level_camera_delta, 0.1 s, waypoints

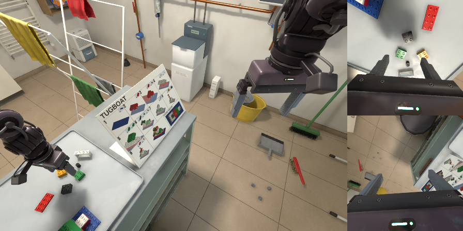R 205 279 262, 0 100 0, -100 0 -4, 110. L -418 594 249, 0 100 0, -99 0 16, 75. Base. Camera 703, 0 75 66, 100 0 0

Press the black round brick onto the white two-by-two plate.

R501501499500500500500 L496507522500495500500 B500500500
